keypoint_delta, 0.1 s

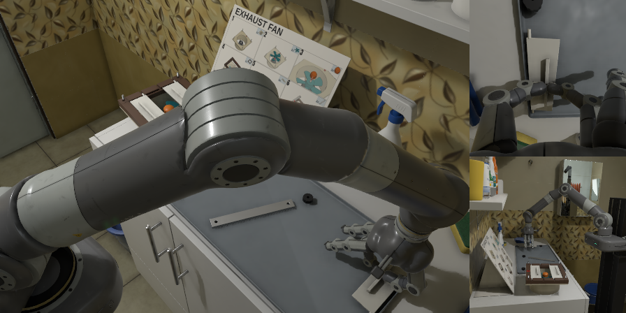R 294 780 423, -4 100 5, -67 -7 74, 0, tips 0 -14 157, 30 113 166, 0 8 159, -30 114 166. Camera 809, -1 71 70, 100 2 0

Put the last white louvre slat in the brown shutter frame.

R500482500503501497497500503t500504498i500497502m500494497r500502499
